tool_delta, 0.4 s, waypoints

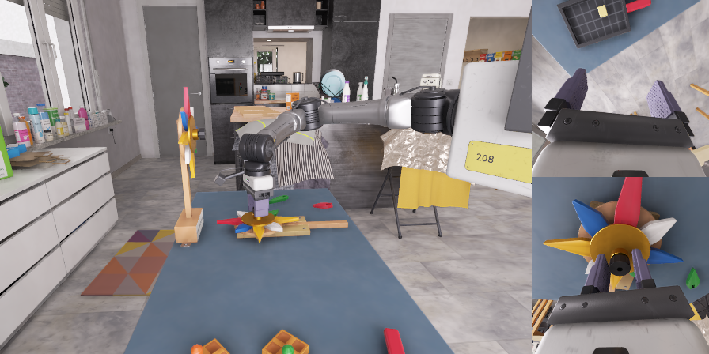R -25 336 780, 0 100 0, -39 0 92, 37. L 308 110 203, -24 95 20, 60 -2 80, 94. Base. Camera 1159, 0 30 95, 100 1 0

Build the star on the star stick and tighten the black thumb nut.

R500500498500500501503 L500500500 B500500500
